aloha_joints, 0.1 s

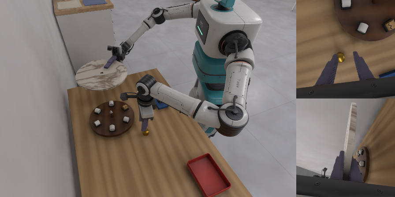R joints 76 25 -116 55 -138 -50 -46, 643 0 131, 33 94 1, 0 1 -100, 10. L joints 56 69 -60 108 -101 86 47, 436 345 56, 7 -7 -100, 19 -98 8, 44. Torso joints 396. Base. Camera 423 870 746, -1 -71 -71, -100 2 0
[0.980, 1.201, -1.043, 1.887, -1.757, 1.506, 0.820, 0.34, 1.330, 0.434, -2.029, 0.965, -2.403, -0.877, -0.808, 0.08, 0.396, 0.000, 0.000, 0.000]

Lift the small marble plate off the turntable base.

[0.942, 1.254, -0.989, 1.930, -1.690, 1.314, 0.557, 0.34, 1.311, 0.448, -2.028, 0.862, -2.411, -0.994, -0.765, 0.04, 0.397, 0.000, 0.000, 0.000]
